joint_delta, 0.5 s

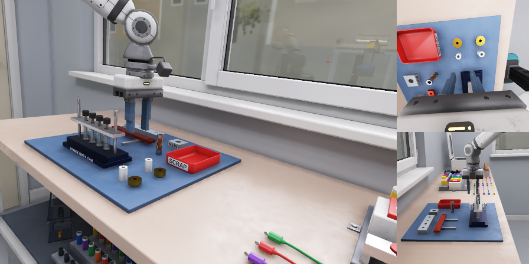R joints 42 29 94 0 57 -131, 476 -368 119, 0 0 -100, -100 2 0, 34. Torso joints 429. Base. Camera 68 -847 284, 78 57 -26, 61 -79 10

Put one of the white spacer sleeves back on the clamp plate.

R517576468499454483500 B500500500
